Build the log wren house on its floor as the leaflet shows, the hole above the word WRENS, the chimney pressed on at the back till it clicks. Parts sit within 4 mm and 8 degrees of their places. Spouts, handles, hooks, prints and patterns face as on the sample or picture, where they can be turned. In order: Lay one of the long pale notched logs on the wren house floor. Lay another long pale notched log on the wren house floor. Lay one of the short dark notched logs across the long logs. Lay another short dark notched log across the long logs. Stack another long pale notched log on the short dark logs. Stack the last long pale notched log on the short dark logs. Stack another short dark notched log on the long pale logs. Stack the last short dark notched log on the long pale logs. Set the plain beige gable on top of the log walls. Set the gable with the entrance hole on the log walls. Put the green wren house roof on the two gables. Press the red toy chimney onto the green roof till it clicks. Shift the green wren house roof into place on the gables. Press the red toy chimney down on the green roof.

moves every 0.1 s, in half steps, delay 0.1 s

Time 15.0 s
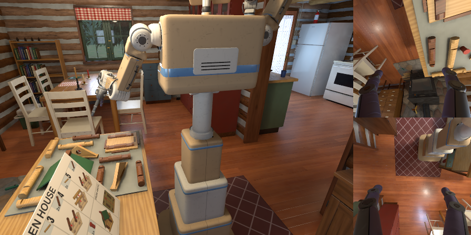C524 R606523570500600500403500477126t500426646i500574647e634448520 L366616541463593503502504400126t500575646i500426647e427571483

L481502455494486487500
L487502461496488488500
L491500470498490492500
L493502477500494493500
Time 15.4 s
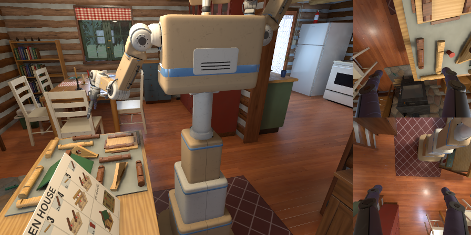C524 R606523570500600500403500477126t500426646i500574647e634448520 L363616533470596498511501401126t500575646i500426647e426570484

L496502483499496494500
hold
hold
hold
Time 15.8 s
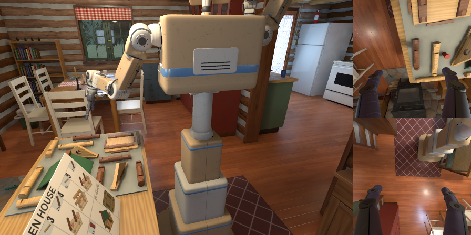C524 R606523570500600500403500477126t500426646i500574647e634448520 L362617530475597496514500401126t500575646i500426647e425570484

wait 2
L502502497
hold
L502502497
hold
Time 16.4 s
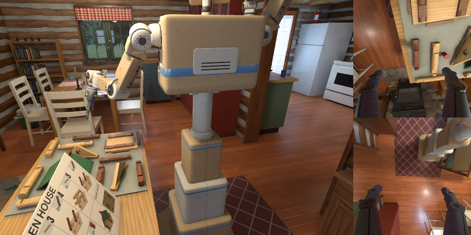C524 R606523570500600500403500477126t500426646i500574647e634448520 L362617529475597496514500401126t500575646i500426647e425570484

hold
L497506491502500501500t500496500i500505500
L491514480t500488500i500512500
L482526465504498500500t500488500i500512500
L470538450506496502500t500490500i500511500
